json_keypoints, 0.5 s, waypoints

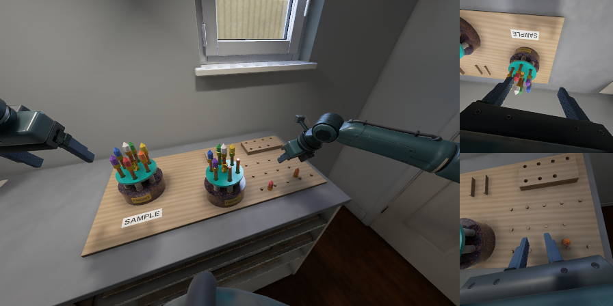R 553 -283 125, 49 16 -85, 31 -95 0, 32. L 428 306 285, 45 2 -89, -3 100 0, 90. Base. Head -8 36. Camera 116 -12 496, 80 -11 -59, -14 -99 0
{"right": {"points": [494.2, -302.4, 227.2, 545.5, -258.2, 124.7, 561.3, -307.3, 124.5]}, "left": {"points": [374.4, 304.3, 392.6, 426.4, 361.3, 285.5, 429.5, 251.2, 285.0]}, "base": [0.0, 0.0, 0.000], "head": [-0.138, 0.634]}

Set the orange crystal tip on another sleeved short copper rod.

{"right": {"points": [505.2, -366.5, 180.9, 562.0, -330.3, 78.3, 570.7, -381.2, 78.1]}, "left": {"points": [374.3, 304.2, 392.5, 426.2, 361.3, 285.3, 429.4, 251.2, 284.8]}, "base": [0.1, 0.1, 0.000], "head": [-0.140, 0.634]}
